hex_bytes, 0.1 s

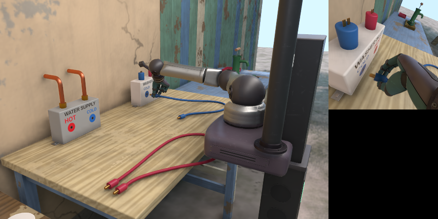R -48 453 1497, -27 94 21, 51 -4 86, 16, tips 14 32 124, 24 61 125, 6 63 125, -10 43 55, -22 42 51. Base. Camera 521, 0 34 94, 100 0 0

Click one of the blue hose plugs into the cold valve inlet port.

800800800800800800FF5800800800800800800800800800800800800800800800800800800
